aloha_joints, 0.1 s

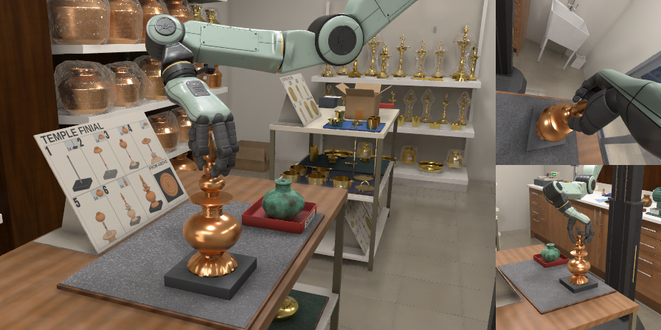R joints -29 44 53 35 -113 -110, 539 364 246, 0 0 -100, -84 54 0, 36, tips 20 28 149, 31 83 150, 8 84 150, -13 48 79. Torso joints 824. Camera 204 1152 476, 30 -92 -26, -95 -32 1
[-0.500, 0.768, 0.923, 0.611, -1.966, -1.916, 0.31, 0.020, 0.028, 0.149, 0.031, 0.083, 0.150, 0.008, 0.084, 0.150, -0.013, 0.048, 0.079, 0.824]

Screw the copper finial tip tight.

[-0.503, 0.770, 0.923, 0.606, -1.970, -1.925, 0.31, 0.020, 0.029, 0.149, 0.031, 0.084, 0.150, 0.008, 0.084, 0.150, -0.013, 0.048, 0.079, 0.824]
